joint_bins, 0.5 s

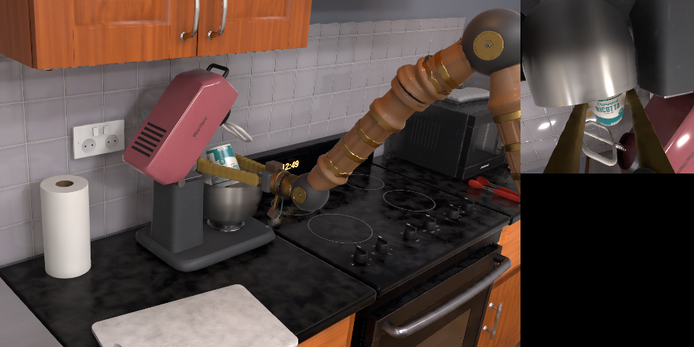R joints -13 23 121 7 -52 -2, 1001 186 227, 99 12 -5, -12 99 3, 87. Camera -184 1186 806, 66 -66 -36, -68 -73 8

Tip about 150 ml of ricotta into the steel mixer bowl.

125 126 114 134 143 122 139
